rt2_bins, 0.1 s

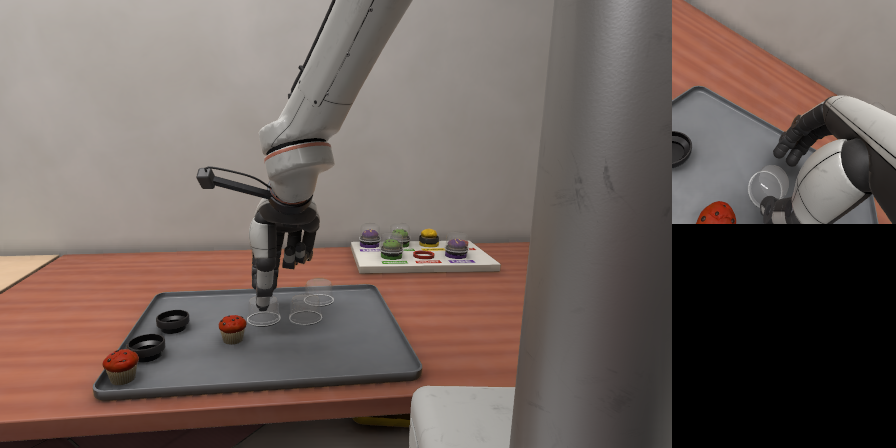R 519 388 861, 4 14 -99, 99 14 6, 54, tips 21 29 176, 34 104 178, 9 104 178, -14 57 94, -30 55 85. Base. Camera -215 249 1143, 97 2 -22, 3 -100 0

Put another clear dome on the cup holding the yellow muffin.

0 128 128 123 128 128 128 154 128 128 128 128 128 128 128 128 128 128 128 128 128 128 128 128 128 128
